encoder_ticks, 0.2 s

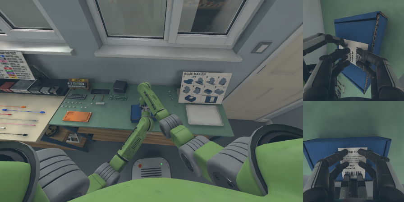R joints -24 21 29 42 36 -111 149, 556 15 86, 2 1 -100, 1 -100 -1, 23, tips 18 -20 147, 18 19 146, -18 20 147, -18 -20 147. L joints -37 -26 39 80 132 72 -155, 491 16 90, 67 1 -74, -74 -1 -67, 14, tips 18 14 146, 18 -16 147, -18 -16 147, -18 14 146. Torso joints 816. Base. Camera 100 -4 851, 56 -4 -83, -6 -100 0
1774,2285,2377,2526,2456,789,3747,23,18,-20,147,18,19,146,-18,20,147,-18,-20,147,1626,1750,2494,2959,3550,2862,282,14,18,14,146,18,-16,147,-18,-16,147,-18,14,146,816,0,0,2048

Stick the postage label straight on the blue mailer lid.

1791,2236,2442,2558,2491,721,3760,52,18,-36,149,18,33,148,-18,28,148,-18,-26,148,1634,1711,2510,3004,3540,2862,278,35,18,29,148,18,-23,147,-18,-23,147,-18,30,147,816,0,0,2048
